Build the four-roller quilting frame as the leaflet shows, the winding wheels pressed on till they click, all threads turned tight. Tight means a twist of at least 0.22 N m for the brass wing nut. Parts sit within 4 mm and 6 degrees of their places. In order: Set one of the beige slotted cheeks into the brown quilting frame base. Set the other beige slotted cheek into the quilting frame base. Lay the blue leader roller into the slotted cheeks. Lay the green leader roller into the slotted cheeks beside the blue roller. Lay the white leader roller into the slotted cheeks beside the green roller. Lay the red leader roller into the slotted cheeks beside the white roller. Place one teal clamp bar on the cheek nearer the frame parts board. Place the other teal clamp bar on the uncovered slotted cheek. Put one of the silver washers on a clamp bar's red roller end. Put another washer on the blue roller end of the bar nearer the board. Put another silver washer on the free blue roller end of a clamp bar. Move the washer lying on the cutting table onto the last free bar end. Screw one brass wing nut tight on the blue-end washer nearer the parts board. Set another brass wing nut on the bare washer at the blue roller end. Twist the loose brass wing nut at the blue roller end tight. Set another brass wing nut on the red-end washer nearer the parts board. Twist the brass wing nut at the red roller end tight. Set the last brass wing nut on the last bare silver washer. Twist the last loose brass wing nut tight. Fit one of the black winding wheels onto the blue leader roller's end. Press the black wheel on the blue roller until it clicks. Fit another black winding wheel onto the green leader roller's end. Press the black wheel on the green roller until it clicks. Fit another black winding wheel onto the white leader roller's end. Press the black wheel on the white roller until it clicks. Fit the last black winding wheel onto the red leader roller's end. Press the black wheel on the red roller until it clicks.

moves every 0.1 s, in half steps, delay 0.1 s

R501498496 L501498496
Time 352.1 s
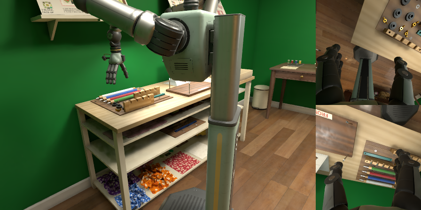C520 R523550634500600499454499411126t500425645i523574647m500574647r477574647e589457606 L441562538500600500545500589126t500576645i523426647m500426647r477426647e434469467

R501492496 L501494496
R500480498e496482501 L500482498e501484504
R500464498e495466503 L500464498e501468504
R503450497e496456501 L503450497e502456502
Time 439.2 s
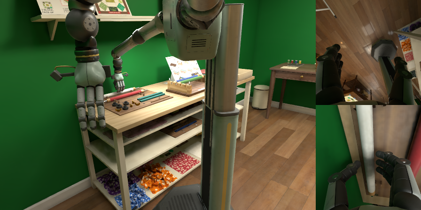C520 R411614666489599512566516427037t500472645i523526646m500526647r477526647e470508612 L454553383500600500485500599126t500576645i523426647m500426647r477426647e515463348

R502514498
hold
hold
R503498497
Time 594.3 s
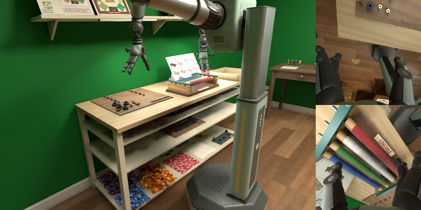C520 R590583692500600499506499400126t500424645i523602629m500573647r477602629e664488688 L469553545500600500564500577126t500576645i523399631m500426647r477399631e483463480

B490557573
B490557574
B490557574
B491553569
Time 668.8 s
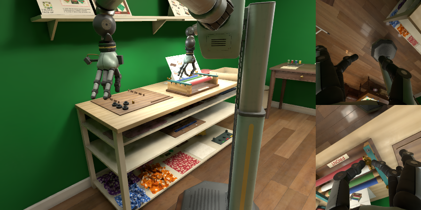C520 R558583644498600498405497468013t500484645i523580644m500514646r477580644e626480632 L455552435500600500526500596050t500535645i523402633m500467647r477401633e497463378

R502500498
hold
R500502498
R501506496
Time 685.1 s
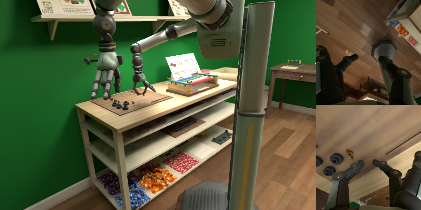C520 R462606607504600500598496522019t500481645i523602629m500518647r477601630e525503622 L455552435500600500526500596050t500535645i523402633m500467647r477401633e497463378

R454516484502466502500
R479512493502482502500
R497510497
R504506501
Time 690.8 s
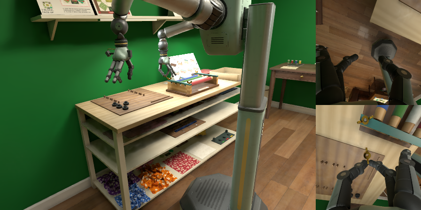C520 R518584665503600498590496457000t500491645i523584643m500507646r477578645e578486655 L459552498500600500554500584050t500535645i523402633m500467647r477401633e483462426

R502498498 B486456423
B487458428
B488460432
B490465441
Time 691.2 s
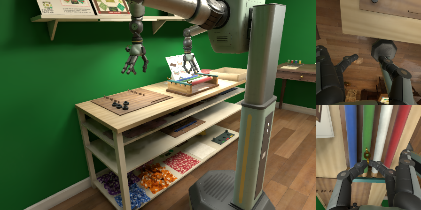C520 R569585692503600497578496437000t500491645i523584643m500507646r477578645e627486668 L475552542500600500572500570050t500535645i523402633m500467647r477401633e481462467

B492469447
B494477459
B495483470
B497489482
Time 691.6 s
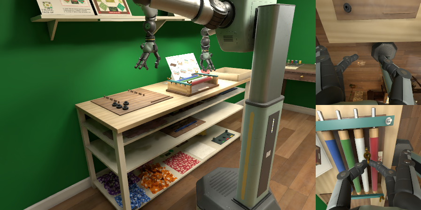C520 R605585703502600497568496427000t500491645i523584643m500507646r477578645e661486671 L490551568500600500581500558050t500535645i523402633m500467647r477401633e485462495

hold
hold
hold
hold
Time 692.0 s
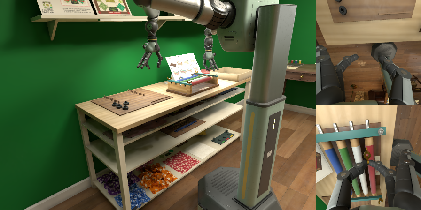C520 R609584703502600497567496425000t500491645i523584643m500507646r477578645e667486671 L491552571500600500582500557050t500535645i523402633m500467647r477401633e486462501

hold
hold
R510498500500510500500e498494502
R518496500500520500500e506488499 Le499498504
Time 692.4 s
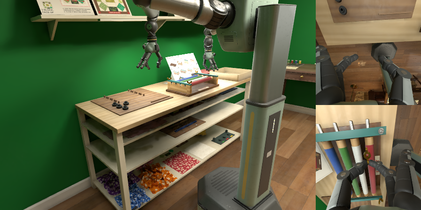C520 R609584703502600497566496425000t500491645i523584643m500507646r477578645e667486671 L491552571500600500582500557050t500535645i523402633m500467647r477401633e486462500

R532494503500536500500e523496499
R542492505500550502500e537498500
R550494505500554500500e537492498
R548490506500552500500e535490498
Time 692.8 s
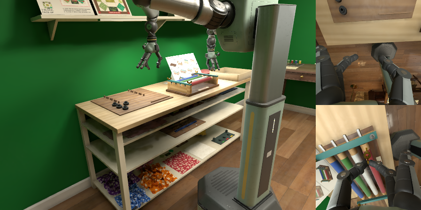C520 R616584704501600497541497409000t500491645i523584643m500507646r477578645e673485670 L491552571500600500582500557050t500535645i523402633m500467647r477401633e486462501

R538490504500542500500e526494495
R524494501498528500500
R512500501498514500500
R502506498500504500500
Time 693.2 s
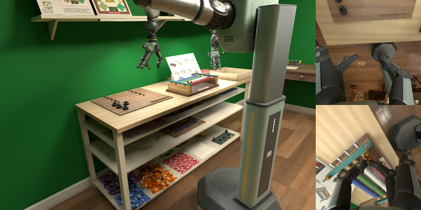C520 R623582706500600496514496401000t500491645i523584643m500507646r477578645e680483669 L491552571500600500582500557050t500535645i523402633m500467647r477401633e486463500

hold
R500500498
hold
hold
R503508497499500494500
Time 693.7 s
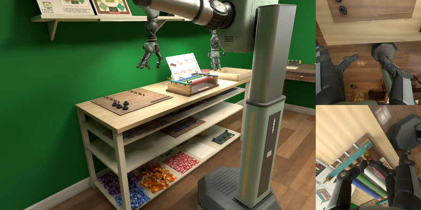C520 R623583706500600496514496401000t500491645i523584643m500507646r477578645e680484669 L491552571500600500582500557050t500535645i523402633m500467647r477401633e486463500

R503518497497500485500e447502507
R503526497496500479500e423500508 Le499494504
R502530498497500477500e419508505
R502524498498500483500e438514501
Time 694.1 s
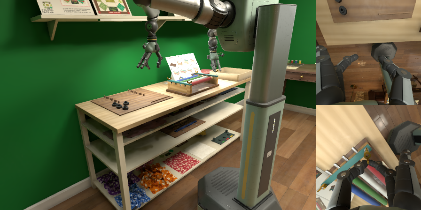C520 R624588705512599494513493401000t500491645i523584643m500507646r477578645e671483670 L491552571500600500582500557050t500535645i523402633m500467647r477401633e486462501

R503514497
R505504497500500498500
hold
hold
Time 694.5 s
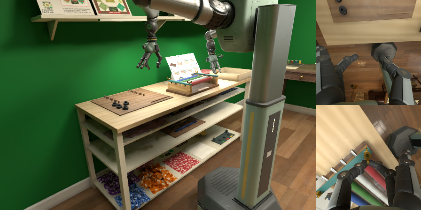C520 R624591705517598494512491401000t500491645i523584643m500507646r477578645e664485671 L491552571500600500582500557050t500535645i523402633m500467647r477401633e486462500

hold
hold
hold
R500500498
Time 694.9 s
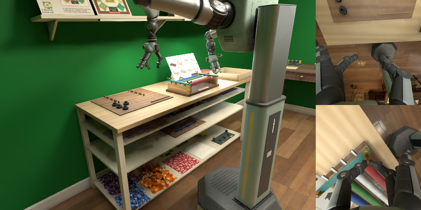C520 R624591705517598494513491401000t500491645i523584643m500507646r477578645e664485671 L491552571500600500582500557050t500535645i523402633m500467647r477401633e486462501

hold
R500498498
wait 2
R502500498
R502504498
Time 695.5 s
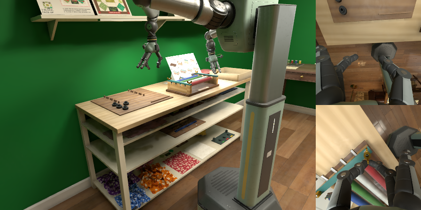C520 R624591705517598494513491401000t500491645i523584643m500507646r477578645e664485671 L491552571500600500582500557050t500535645i523402633m500467647r477401633e486462500

R502508498
R502508498
R502508498
R502508498
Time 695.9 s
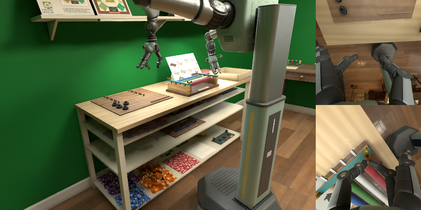C520 R624592706517598494513491401000t500491645i523584643m500507646r477578645e663486671 L491552571500600500582500557050t500535645i523402633m500467647r477401633e486462501

R502508498
R502498498
hold
hold
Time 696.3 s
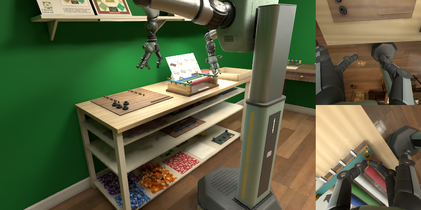C520 R624593706517598494513491401000t500491644i523584643m500507646r477578645e663487670 L491552571500600500582500557050t500535645i523402633m500467647r477401633e486462501

hold
hold
hold
Rm500485493
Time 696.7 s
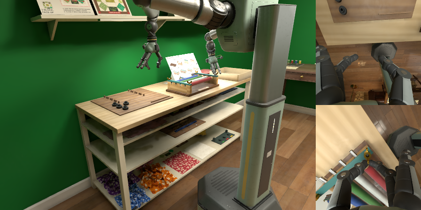C520 R624593706517598494513491401000t500491644i523584643m500507646r477578645e663487670 L491552571500600500582500557050t500535645i523402633m500467647r477401633e486462501

Rt500505498i500502499m500493497
Rt500499500i500501500m500499500
Rm500501500
Rt500499500
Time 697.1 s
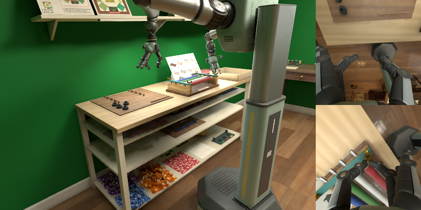C520 R624593706517598494513491401001t500490645i523585643m500508647r477578645e663487671 L491552571500600500582500557050t500535645i523402633m500467647r477401633e486462501

R503500497t500499500i500499500m500501500
R507502497t500498500i500502499m500502500r500503499
R532502505t500494500i500505497m500506500r500507496
R558500509t500489500i500512492m500509500r500514492
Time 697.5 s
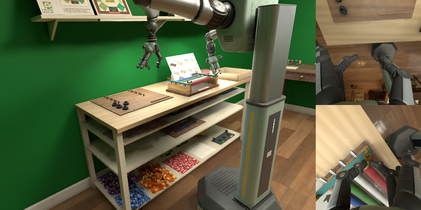C520 R625594706517598494513491401004t500488645i523586642m500510647r477580645e664487671 L491552571500600500582500557050t500535645i523402633m500467647r477401633e486462501

R568498497t500487500i500508494m500511500r500517489
R564500479t500485499i500511491m500511498r500515490
R542498458t500490500i500509493m500510500r500511492
R517496442t500494500m500507500r500507494
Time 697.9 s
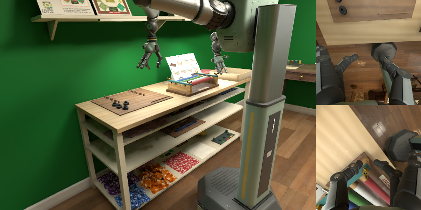C520 R637594704517598494513491401030t500474645i523596634m500522646r477597634e675486670 L491552571500600500582500557050t500535645i523402633m500467647r477401633e486462500

R486496444t500498500i500504496m500503500
R460498458500498500500i500502498
R438500482498490502500
R432500510497482503500r500502498
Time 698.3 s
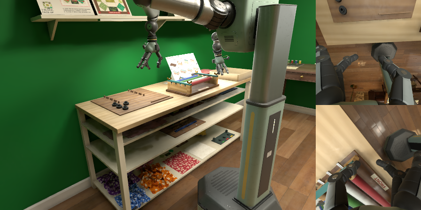C520 R633594694517598494514492401038t500471645i523602630m500527646r477598633e679486670 L491552571500600500582500557050t500535645i523402633m500467647r477401633e486462501

R458498534497478503500
R489498549497476505500r500505496
R524500548499476506500e494490501
R547500537499476506500e518490502
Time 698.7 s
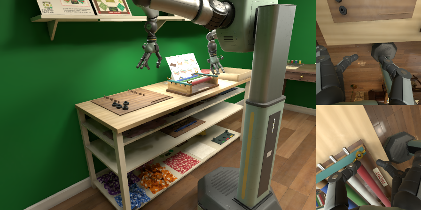C520 R625593701515599494531490405037t500472644i523602629m500527646r477598633e669486671 L491552571500600500582500557050t500535645i523402633m500467647r477401633e486462501

R559498513499476504500
R560500487499478504500t500498501r500502498
R545500463499478504500
R521498449497478503500
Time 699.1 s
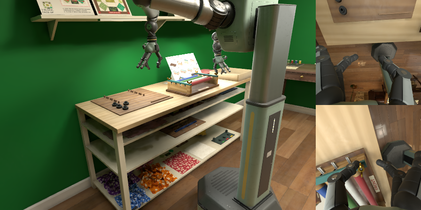C520 R636594703513599495547490413040t500469645i523602629m500527646r477601630e678484670 L491552571500600500582500557050t500535645i523402633m500467647r477401633e486462500

R492498453497476503500t500503500r500502498
R466500466497476503500r500503497
R451498491499476504500t500504499
R451498518499476504500t500502499
